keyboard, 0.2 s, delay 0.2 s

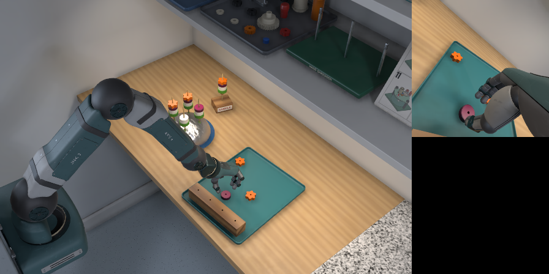R 57 1265 1069, 2 100 1, 90 -2 43, 37, tips 15 20 125, 21 73 126, 4 73 125. Camera 1316, 0 70 72, 100 1 0

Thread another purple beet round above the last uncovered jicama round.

> f8 x1
